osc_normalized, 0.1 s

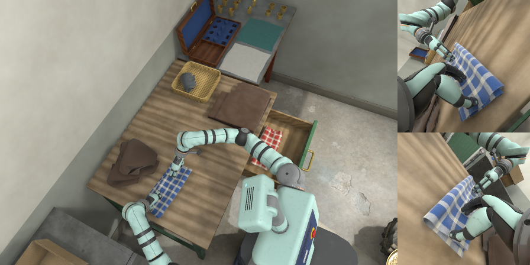R 655 -92 820, 11 2 -99, 9 100 3, 51, tips 12 8 104, 18 71 105, 3 71 105. L 671 98 820, 10 -4 -99, 10 99 -3, 51, tips 13 -8 104, 18 -71 105, 3 -72 105. Base. Camera 250 322 2148, 26 -43 -86, -89 -45 -5

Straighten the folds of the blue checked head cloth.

[0.001, 0.000, -0.007, 0.000, 0.000, 0.000, -0.27, 0.000, 0.000, 0.000, 0.000, 0.000, 0.000, 0.000, 0.000, 0.000, 0.001, 0.004, -0.012, 0.000, 0.000, 0.000, -0.27, 0.000, 0.000, 0.000, 0.000, 0.000, 0.000, 0.000, 0.000, 0.000, 0.000, 0.000, 0.000]
